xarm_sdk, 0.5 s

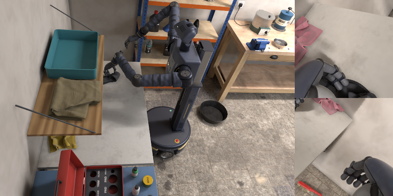R 395 -441 895, 9 1 -100, 99 10 9, 55, tips 15 12 124, 21 82 125, 4 82 125, -13 82 122, -27 84 109. L 572 -136 838, -20 7 -98, -91 36 21, 37, tips 15 -21 124, 21 -73 125, 4 -73 125, -13 -73 122, -28 -75 109. Base. Camera 598 1382 2204, -17 -66 -73, -99 10 13
right.set_servo_cartesian([394.6, -441.2, 894.8, 174.9, -0.1, 95.8])
right.set_gripper_position(487)
right.move_thumb(15.1, 11.7, 124.5)
right.move_index(20.7, 81.7, 125.3)
right.move_middle(3.9, 81.7, 125.4)
right.move_ring(-12.5, 82.1, 121.6)
right.move_little(-27.4, 84.4, 109.3)
left.set_servo_cartesian([571.6, -136.5, 838.2, 168.0, -0.4, -111.6])
left.set_gripper_position(323)
left.move_thumb(15.0, -21.1, 124.2)
left.move_index(20.9, -72.5, 125.2)
left.move_middle(3.7, -72.6, 125.4)
left.move_ring(-12.7, -72.5, 121.7)
left.move_little(-27.7, -74.7, 109.2)
base.move(0.0, 0.0, 0.0)

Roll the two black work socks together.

right.move_thumb(15.1, 11.9, 124.5)
right.move_index(20.8, 81.9, 125.6)
right.move_middle(3.9, 82.5, 125.5)
right.move_ring(-12.7, 81.7, 121.6)
right.move_little(-27.2, 83.8, 109.2)
left.set_servo_cartesian([583.5, -140.6, 844.6, 175.6, -0.4, -111.5])
left.move_thumb(15.1, -20.8, 124.3)
left.move_index(20.9, -72.4, 125.6)
left.move_middle(3.7, -72.8, 125.5)
left.move_ring(-12.9, -72.9, 121.8)
left.move_little(-27.6, -74.8, 109.2)
